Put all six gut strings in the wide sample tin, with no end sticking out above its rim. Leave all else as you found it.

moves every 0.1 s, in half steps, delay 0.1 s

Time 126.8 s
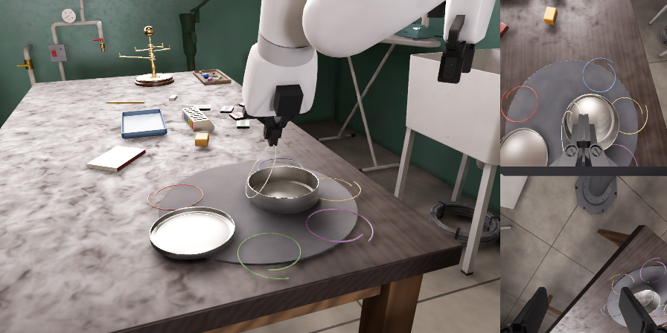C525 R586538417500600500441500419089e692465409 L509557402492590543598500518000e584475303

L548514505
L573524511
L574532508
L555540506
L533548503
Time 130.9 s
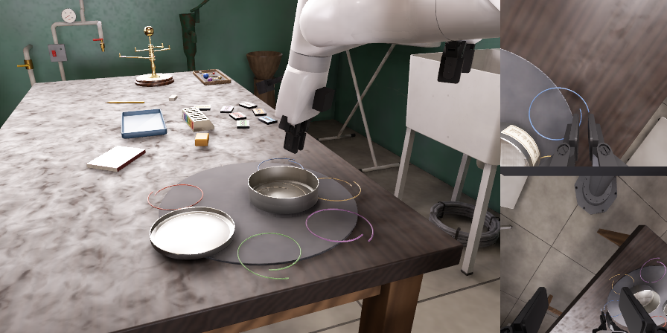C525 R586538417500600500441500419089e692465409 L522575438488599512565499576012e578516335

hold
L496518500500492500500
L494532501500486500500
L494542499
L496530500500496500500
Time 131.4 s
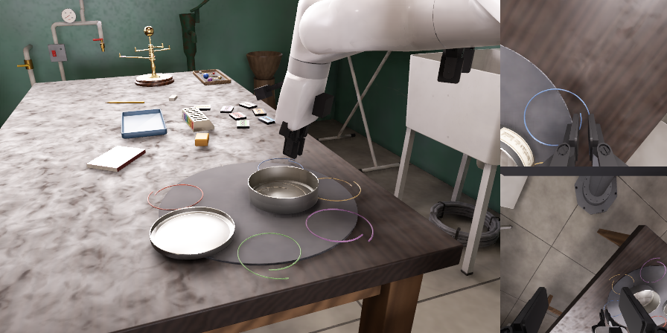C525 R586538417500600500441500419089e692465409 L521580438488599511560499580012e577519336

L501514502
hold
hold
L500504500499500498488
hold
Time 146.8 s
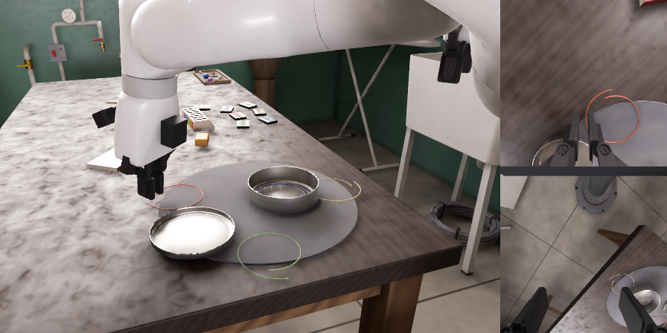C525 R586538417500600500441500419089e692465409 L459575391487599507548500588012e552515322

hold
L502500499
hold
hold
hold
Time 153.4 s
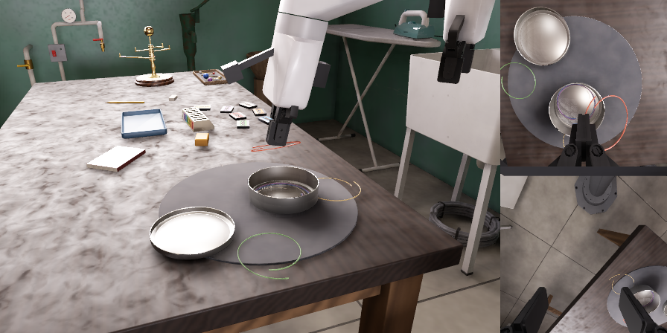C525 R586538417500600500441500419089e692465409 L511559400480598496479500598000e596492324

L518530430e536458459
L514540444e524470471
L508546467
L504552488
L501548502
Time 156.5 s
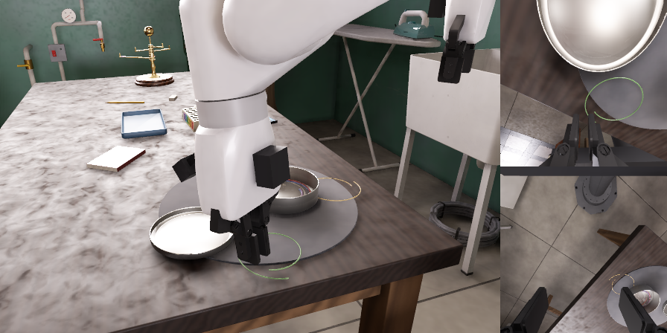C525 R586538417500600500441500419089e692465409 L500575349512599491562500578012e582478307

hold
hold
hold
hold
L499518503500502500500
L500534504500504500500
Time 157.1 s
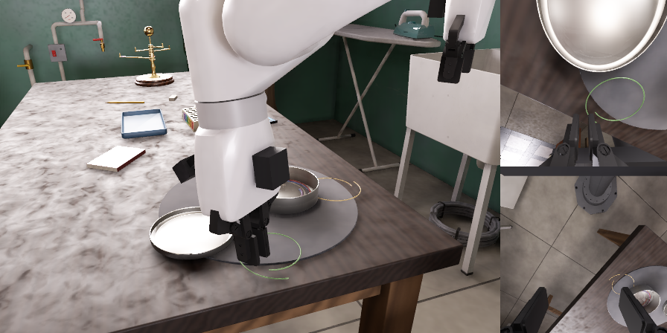C525 R586538417500600500441500419089e692465409 L500575349512599491562500578012e582478307

L502540503
L499528503
L499516498
L502510499
hold
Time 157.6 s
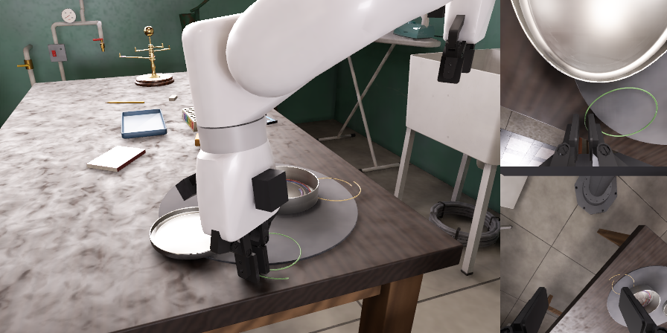C525 R586538417500600500441500419089e692465409 L500582350512599491563500577012e581481311

L500504500500500500494
L500504500500500500494
L500504500500500500494
L503502501499500498495
hold
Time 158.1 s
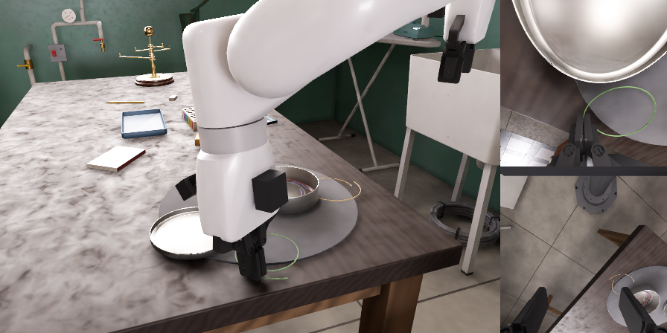C525 R586538417500600500441500419089e692465409 L500582350512599491563500578000e581481311

L501502502500500500500
L501498502
L502478503
L504452507500502500500
L506422513500514500500e509476469
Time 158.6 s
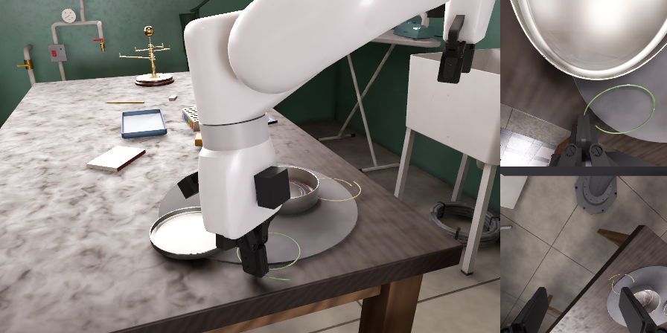C525 R586538417500600500441500419089e692465409 L500577351511599491563500577000e582479309

L517412520499530498500
L527404532500538500500
L539412544500540500500
L557436557500542500500
L572458566497542499500e518492491
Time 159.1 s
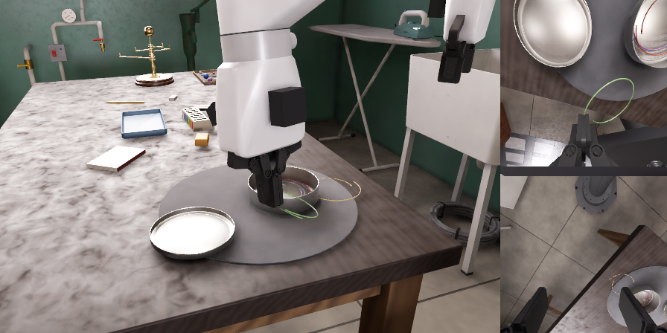C525 R586538417500600500441500419089e692465409 L507558358508599489582500558000e585475303

L582482571497542499500
L582492571500540500500
L580502568500540500500
L577506567500538500500
L562514570499536498500e511516526
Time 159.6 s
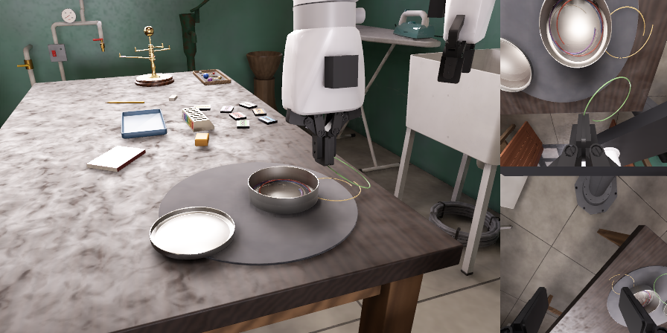C525 R586538417500600500441500419089e692465409 L529555377503599486598500522000e592474303

L542516571500532500500e503524538
L504512571500532500500e492536552
L474508568500532500500e480546559
L441506553500532500500
L427510531500530500500
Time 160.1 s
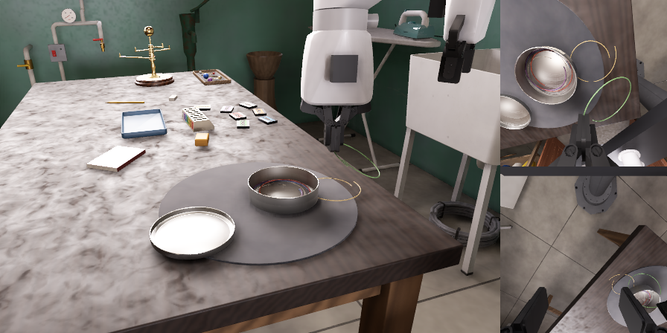C525 R586538417500600500441500419089e692465409 L530557393499599485600501495000e591481313

L434508520502526499500
L451506512502518499500
L473504505502510499500
hold
hold
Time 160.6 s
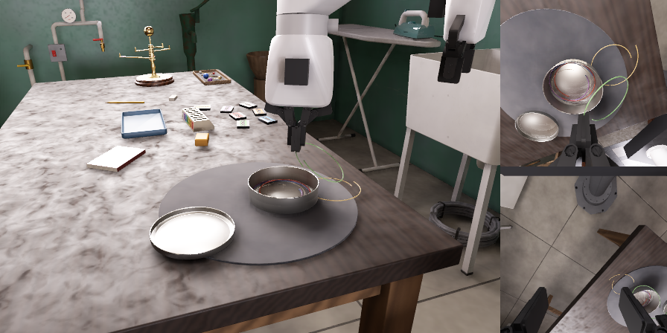C525 R586538417500600500441500419089e692465409 L518559397497599485598500478000e583489321

hold
hold
hold
L500500500
hold
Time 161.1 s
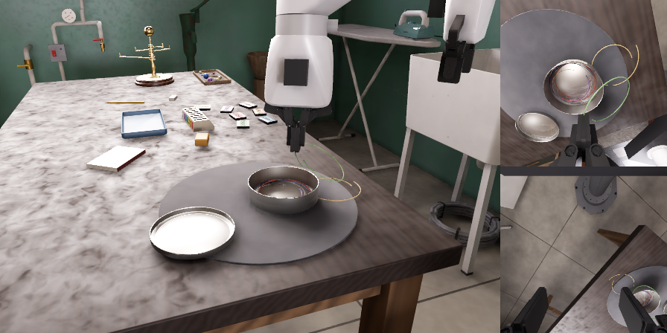C525 R586538417500600500441500419089e692465409 L518559397497599486598500479000e583489321

hold
hold
L478506507
L454514512
L434524515
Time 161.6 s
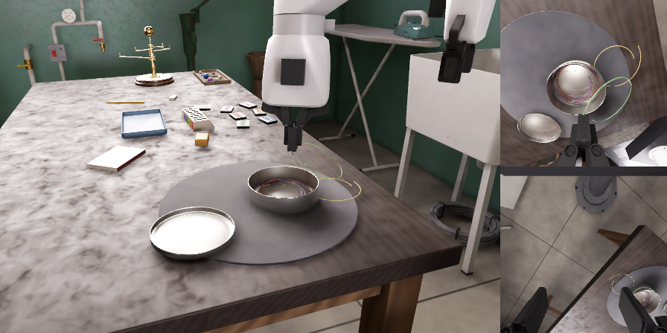C525 R586538417500600500441500419089e692465409 L514560398497599485598500478000e580492323

L432530519
L448538516
L471548506
L492546503e495508503
L503544501
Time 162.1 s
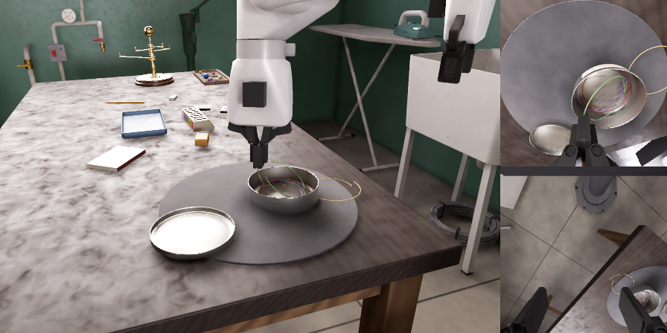C525 R586538417500600500441500419089e692465409 L503569401497599485598499478000e572503327

L507542496
L512532500
L509518499
L501506497
hold
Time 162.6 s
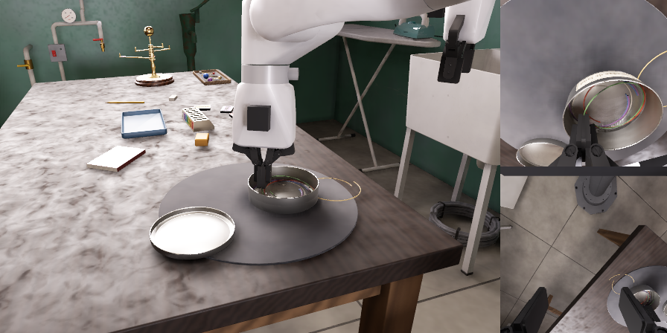C525 R586538417500600500441500419089e692465409 L505576400497599485598500479000e574502328

hold
hold
hold
L500500500500500500510
L500500500500500500508
hold
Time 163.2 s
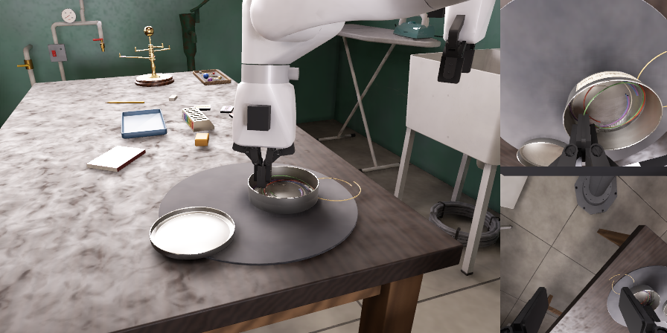C525 R586538417500600500441500419089e692465409 L505576401497599486598500479008e574502328

hold
R509500511 L503488501
R522500531 L507466500
R539500556 L528448504504504500506
R553500573 L557448505512510497500
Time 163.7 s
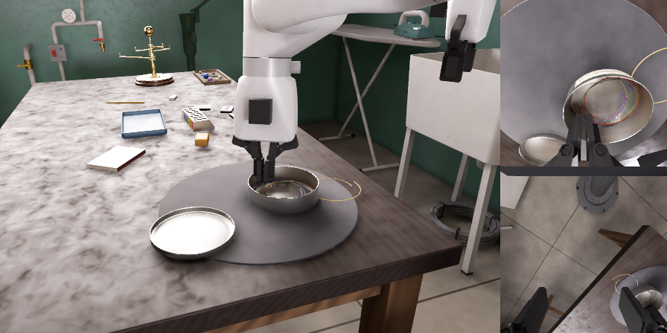C525 R590538423500600500441500419089e696465411 L507570401497599487597500478008e576499326

R556500571 L588466504516514495500e554422454
R544500560 L600482506518516496500
R526500534 L607496506517516494500
R511500514 L610506507517516494500
R503498505 L603516506517516494500
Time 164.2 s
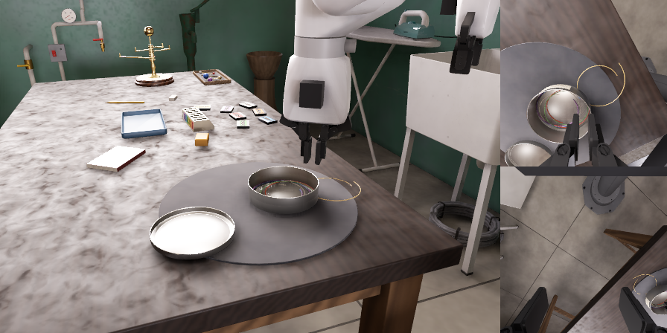C525 R599538435500600500441500419089e704467414 L529566402500600501594500466012e587485317

R500500500 L593528506516516492500
L576538505515514493500e511480472
L553540502511510495500
L524528501508506497500
L507514500
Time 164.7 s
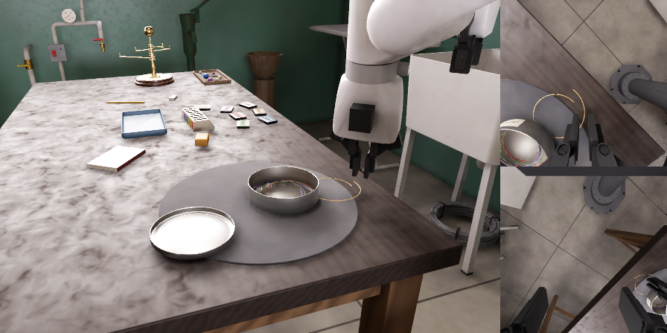C525 R599538435500600500441500419089e704467414 L548574404506599513589500455012e593477308

hold
hold
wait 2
L501518497499504498500
L500534496500508500500
L500542496500508500500
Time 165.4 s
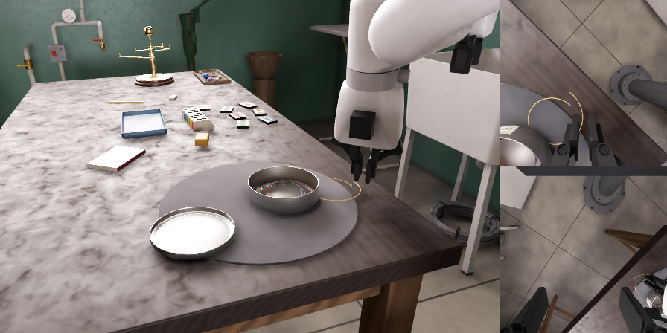C525 R599538435500600500441500419089e704467414 L548577403507599513588500453012e593477309

L500530500
L500516500
hold
hold
L502502499500500500488
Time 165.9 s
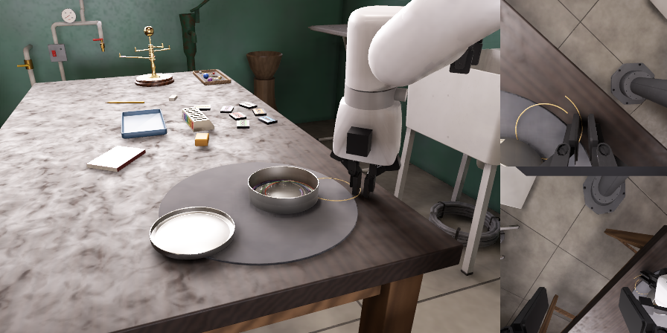C525 R599538435500600500441500419089e704467414 L548582403507599513587500451012e593479311

hold
hold
hold
L503500501
L515496505
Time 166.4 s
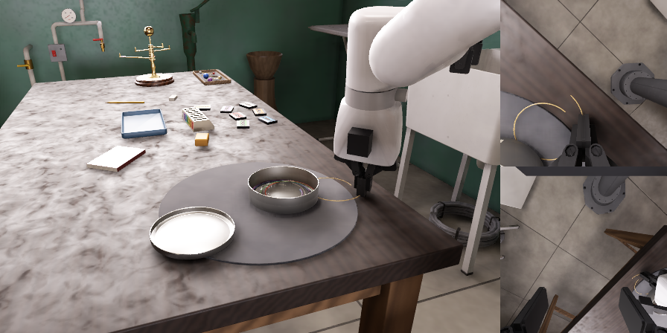C525 R599538435500600500441500419089e704467414 L549582403507599513587500451000e593479311

L530486510
L529462513500502500500
L512438511500506500500e497486480
L490416514500520500500
L477408517500532500500
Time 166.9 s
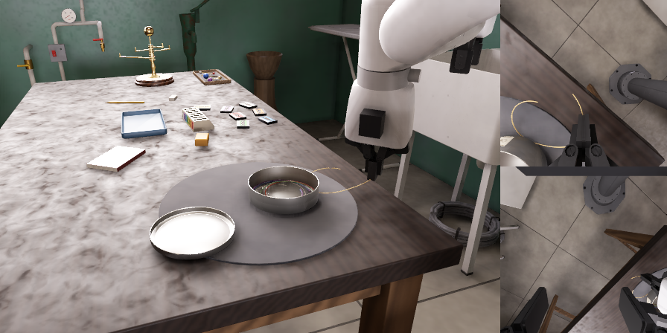C525 R599538435500600500441500419089e704467414 L552571406508599513584501446000e593477308

L465408524499540498500
L448416530499540498500
L434442546497540499500
L428466559498540501500
L425492565499540498500e439602587
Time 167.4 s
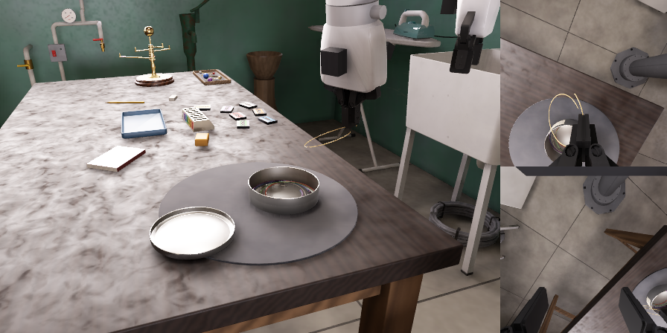C525 R599538435500600500441500419089e704467414 L539553415511599509561501420000e585485317

L422506560502540499500
R500500500 L423520543507538503500
L426528520510536505500
L430520487507534503500
L442512456497534499500e475512497
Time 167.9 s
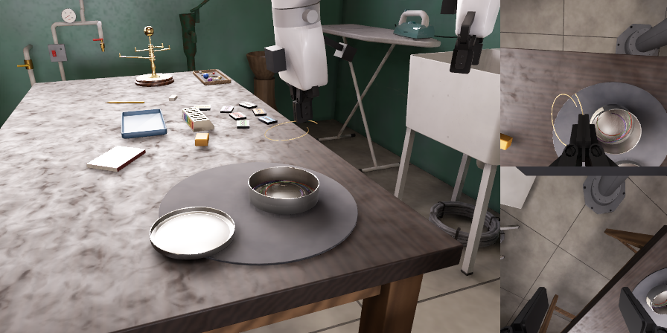C525 R599538435500600500441500419089e704467414 L521556423512599509531505405000e570505328

L463506433493534497500e504482491
L486506429493532497500
L499508434494526499500
L500504451497518499500
L503504475
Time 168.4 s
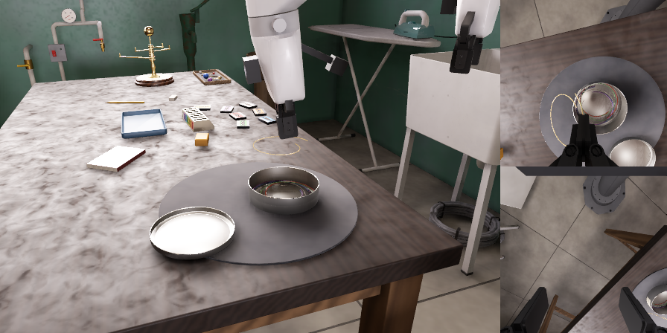C525 R599538435500600500441500419089e704467414 L516558407515599501507500400000e574496324

L501502490
hold
hold
hold
hold
L501506476
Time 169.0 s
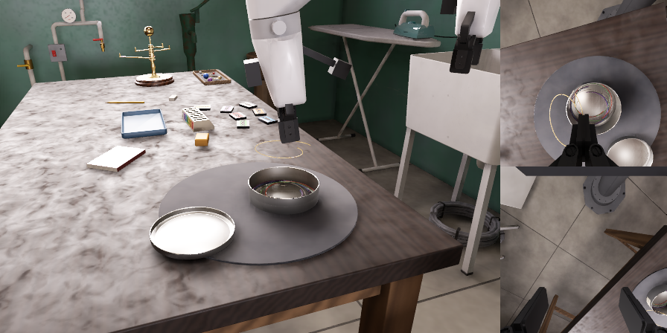C525 R600538435500600500441500419089e704467414 L516558406515599501506500400000e575495323

L503514451500502500500
L500520429
L504530427
L505540440
L503546463
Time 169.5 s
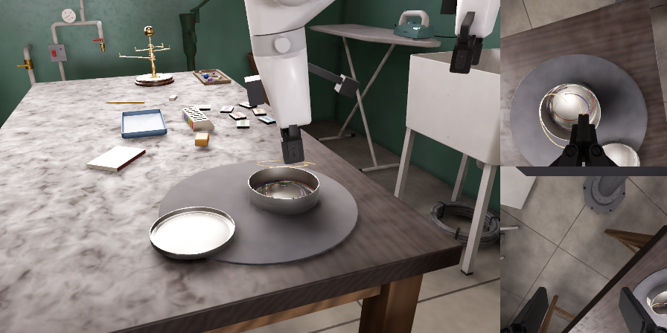C525 R600538435500600500441500419089e704467414 L517564391515599501505500400000e582485316

L501550487
L499548503e496510509
L500542512e491514512
L500534512
L498518508
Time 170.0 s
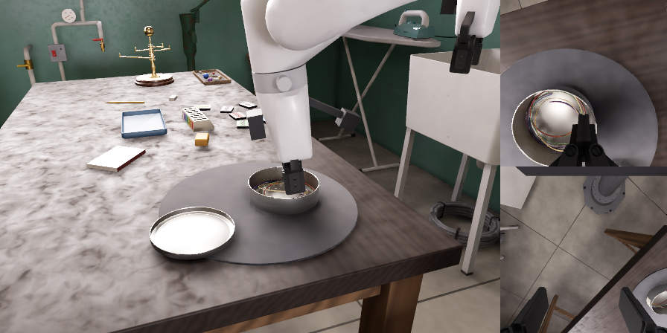C525 R599538435500600500441500419089e704467414 L517575390515599500505500400000e582486317

hold
hold
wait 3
L500500500500500500510
L500500500500500500508
hold
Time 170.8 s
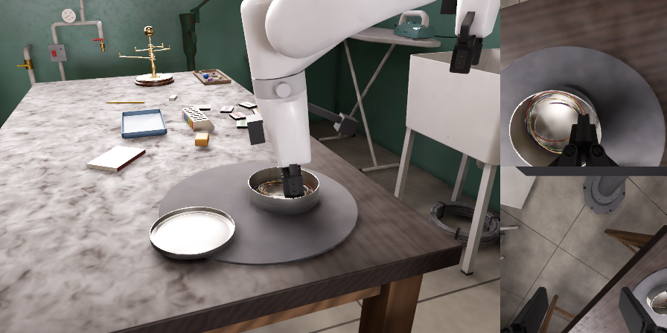C525 R600538435500600500441500419089e704467414 L517576391515599501505500400007e582487318

hold
L499492503
L499474506
L498448508499500503500
L496424509500500507500
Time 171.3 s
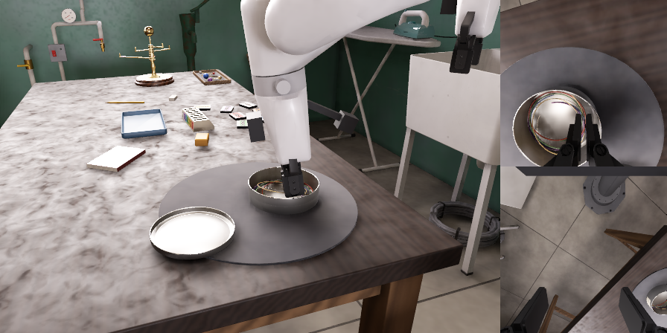C525 R599538435500600500441500419089e704467414 L517573392515599501505500400006e582487318

L503410508499500510540
L508404497499500513540
L513406490499500513540e520466464
L517410485499500513540
L514424484499498510540
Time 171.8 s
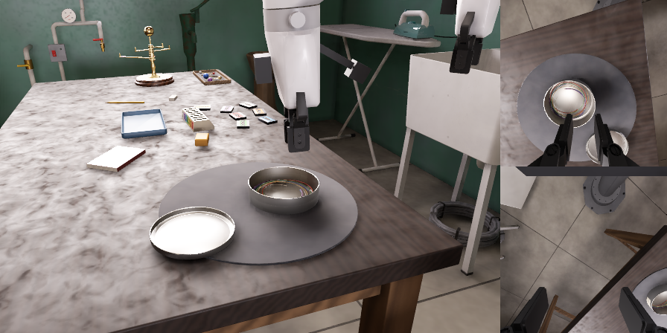C525 R600538435500600500441500419089e704467414 L518550392505600501505500400049e586479310

L514444489498500508531
L509466492
L502484496
hold
hold
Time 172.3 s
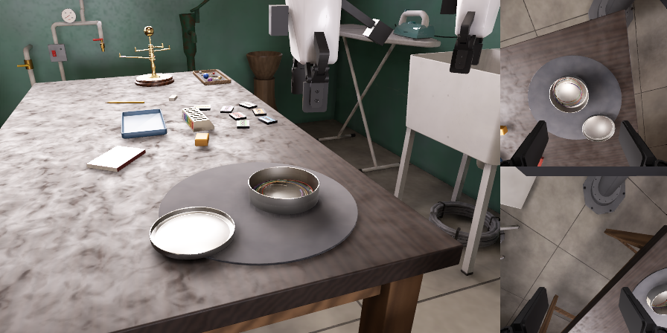C525 R599538435500600500441500419089e704467414 L520540389500600500505500400089e589477307

hold
L500500500
hold
hold
hold
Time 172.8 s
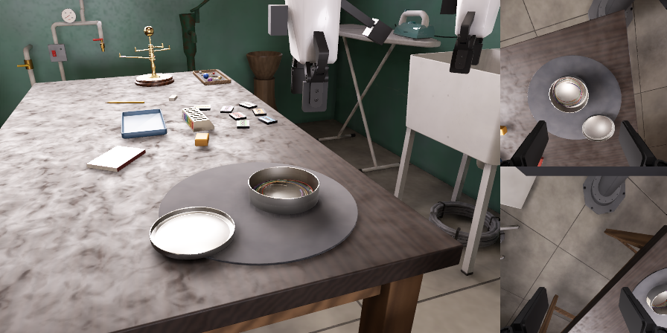C525 R600538435500600500441500419089e704467414 L520540389500600500505500400089e588477307

hold
hold
hold
hold
hold
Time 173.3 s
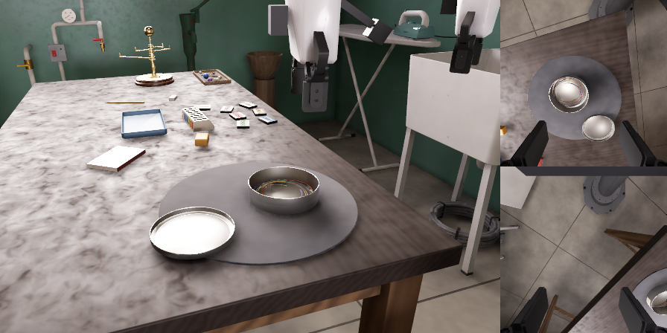C525 R600538435500600500441500419089e704467414 L520540389500600500505500400089e588477307

done
